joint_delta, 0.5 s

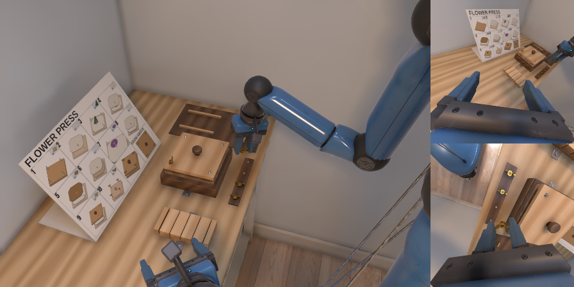R joints 11 1 110 2 -103 46, 453 -281 918, 13 0 -99, 83 55 11, 31. L joints 26 -7 127 55 -91 125, 471 206 1073, 61 -62 -50, -71 -70 0, 94. Torso joints 759. Base. Camera 265 556 1757, 23 -68 -69, -95 -31 0

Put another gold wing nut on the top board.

R517634350497476001495 L501499501501499500500 B500500500
